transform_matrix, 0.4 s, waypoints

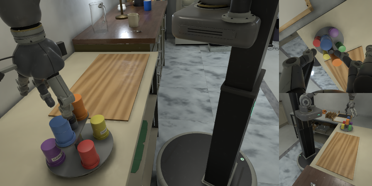R 243 615 238, 2 0 -100, 100 -8 2, 57, tips 0 -41 175, 30 123 158, 0 39 178, -30 116 165. Base. Camera -182 800 533, 52 -64 -56, -81 -58 -8
matrix: 0.079 0.997 0.016 0.243 0.997 -0.079 0.000 0.615 0.001 0.016 -1.000 0.238; gripper: 0.057; thumb: 0.000 -0.041 0.175; index: 0.030 0.123 0.158; middle: 0.000 0.039 0.178; ring: -0.030 0.116 0.165
base: 0.000 0.000 0.000

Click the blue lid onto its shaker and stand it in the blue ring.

matrix: 0.079 0.997 0.004 0.218 0.997 -0.079 -0.001 0.544 -0.001 0.004 -1.000 0.271; gripper: 0.058; thumb: 0.000 -0.042 0.176; index: 0.030 0.124 0.157; middle: 0.000 0.040 0.178; ring: -0.030 0.122 0.160
